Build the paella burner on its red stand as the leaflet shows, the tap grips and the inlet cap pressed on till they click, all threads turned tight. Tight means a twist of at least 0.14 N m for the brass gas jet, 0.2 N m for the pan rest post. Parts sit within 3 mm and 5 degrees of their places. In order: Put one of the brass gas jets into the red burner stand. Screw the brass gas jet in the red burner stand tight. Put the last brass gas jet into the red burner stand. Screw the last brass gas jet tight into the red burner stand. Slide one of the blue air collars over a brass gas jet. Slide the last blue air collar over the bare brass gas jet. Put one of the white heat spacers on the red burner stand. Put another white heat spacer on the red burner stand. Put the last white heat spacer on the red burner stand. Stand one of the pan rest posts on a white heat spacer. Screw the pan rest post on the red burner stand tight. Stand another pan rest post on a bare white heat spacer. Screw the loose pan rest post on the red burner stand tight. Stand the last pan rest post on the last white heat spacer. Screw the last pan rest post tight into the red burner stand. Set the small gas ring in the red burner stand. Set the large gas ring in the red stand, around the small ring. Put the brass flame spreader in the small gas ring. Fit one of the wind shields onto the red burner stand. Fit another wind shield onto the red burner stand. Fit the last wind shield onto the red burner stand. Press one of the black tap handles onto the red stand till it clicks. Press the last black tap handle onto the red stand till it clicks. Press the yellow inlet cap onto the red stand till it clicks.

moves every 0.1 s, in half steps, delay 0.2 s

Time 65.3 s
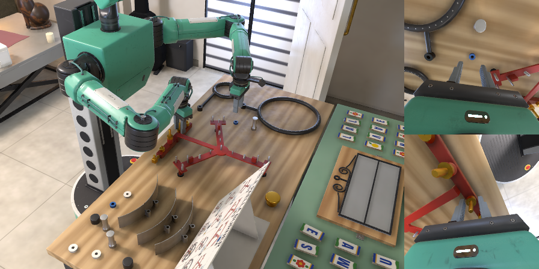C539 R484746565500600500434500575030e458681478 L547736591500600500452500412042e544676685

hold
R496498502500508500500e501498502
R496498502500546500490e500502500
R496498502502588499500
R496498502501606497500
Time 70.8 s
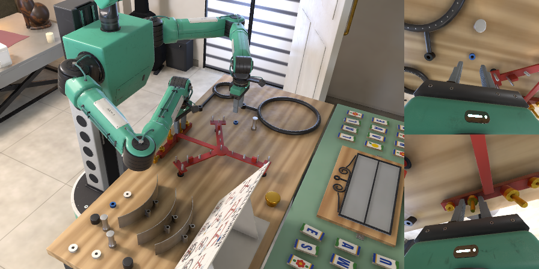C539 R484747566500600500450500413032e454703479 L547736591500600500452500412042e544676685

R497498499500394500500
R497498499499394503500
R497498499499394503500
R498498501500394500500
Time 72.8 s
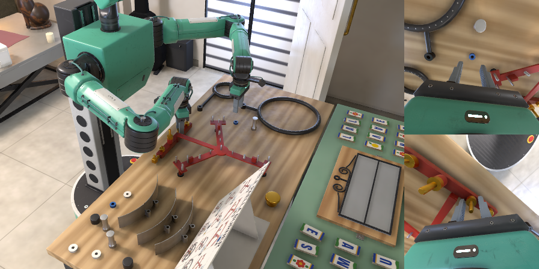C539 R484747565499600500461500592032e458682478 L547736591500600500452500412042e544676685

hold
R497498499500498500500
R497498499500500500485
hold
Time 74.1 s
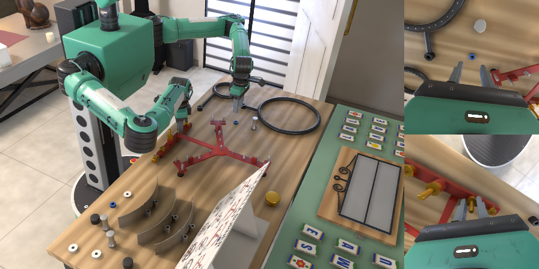C539 R484746565499600500492500600024e458682478 L547736591500600500452500412042e544676685

R498498501499606498500
R498498501499606498500
R498498501499606498500e498514501
R498498501501608497500
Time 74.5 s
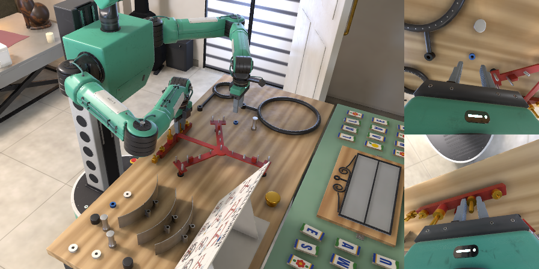C539 R484747565499600500574501567024e457687478 L547736591500600500452500412042e544676685

R498498501501608497500
R498498501499606498500
R498498501499606498500e498514501
R499498503501606497500
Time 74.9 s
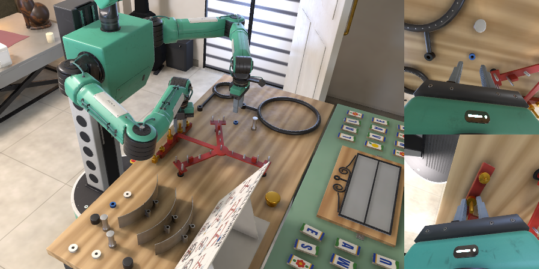C539 R484747565499600500600501491024e457690478 L547736591500600500452500412042e544676685

R499498503501606497500
R499498503501606497500
R499498503501606497500
R499498503499604498500e497520504
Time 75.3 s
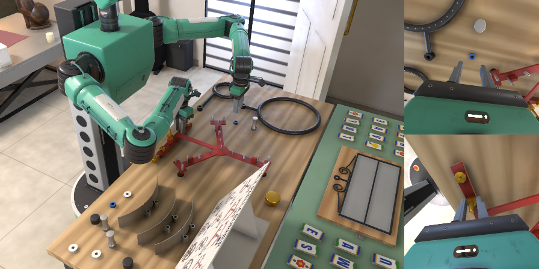C539 R484747565499600500562501421024e456695478 L547736591500600500452500412042e544676685

R499498503499606498500
R499498503498606496500
R499498503500606496500e495522503
R497498504501606497500
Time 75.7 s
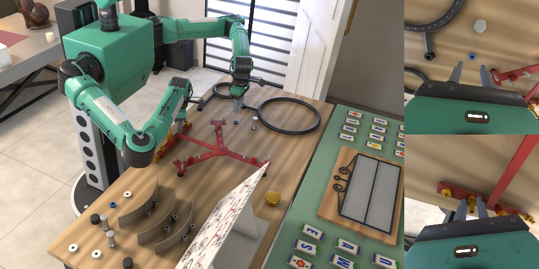C539 R484747565499600500495500400024e455698478 L547736591500600500452500412042e544676685

R497498504501606497500
R497498504501606497500e496522505
R497498504502606499500
R497498504502606499500
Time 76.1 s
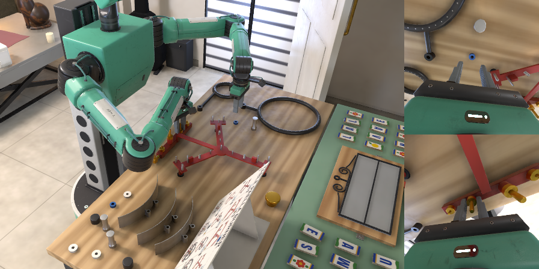C539 R484747565500600499424499435024e454704479 L547736591500600500452500412042e544676685

R497498504501588497500
R497498504501562497500
R497498504501534497500
hold
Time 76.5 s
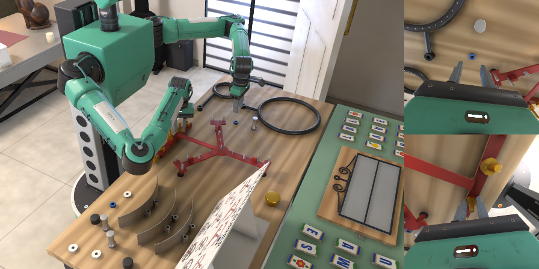C539 R484747565499600499400499501024e453709481 L547736591500600500452500412042e544676685

R497498504502502499500
hold
R498498501500500500500
hold
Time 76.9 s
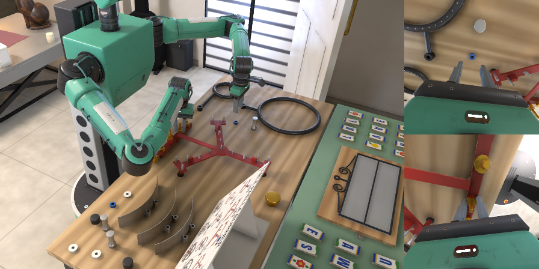C539 R484747565499600500401499512024e453710481 L547736591500600500452500412042e544676685

hold
hold
hold
R498498501500500500500
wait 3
R498498501500498500510
R499498503502498499508
R497498504
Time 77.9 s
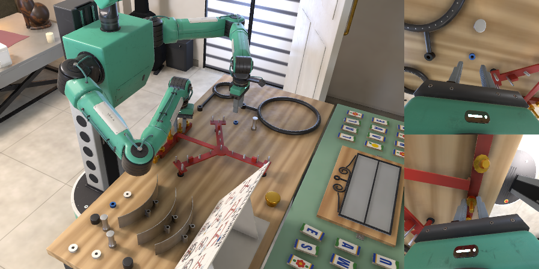C539 R484747565499600499401499513024e453710481 L547736591500600500452500412042e544676685

R496500502500498500500
R497498499500484500500
R499498498500444500500
R497500499500408500500
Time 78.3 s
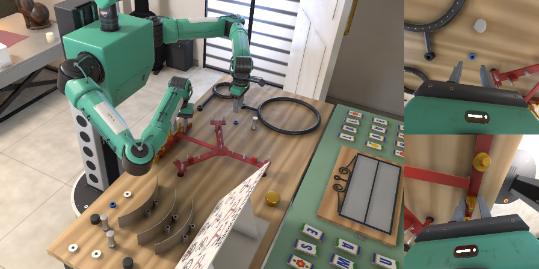C539 R484747565499600500400499510032e453711481 L547736592500600500452500412042e544676685

R497500499501396502500
R497498499501394502500
R497498499501394502500
R497498499500394500500e505468493
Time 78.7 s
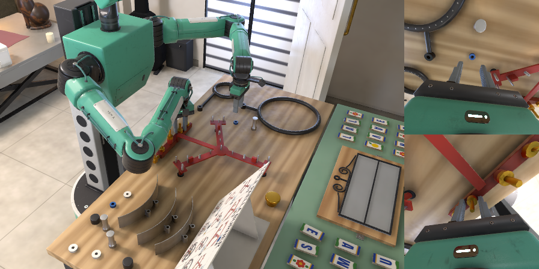C539 R484747565499600500422500437032e454705480 L547736591500600500452500412042e544676685

R498498501500394500500
R498498501500394500500
R497498499499394503500
R499498498499394503500
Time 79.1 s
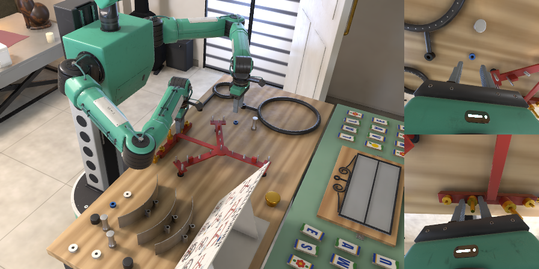C539 R484747565500600500483500401032e455700479 L547736591500600500452500412042e544676685

R497500499501392502500
R497498499500394500500
R497498499500394500500
R497498499501392502500
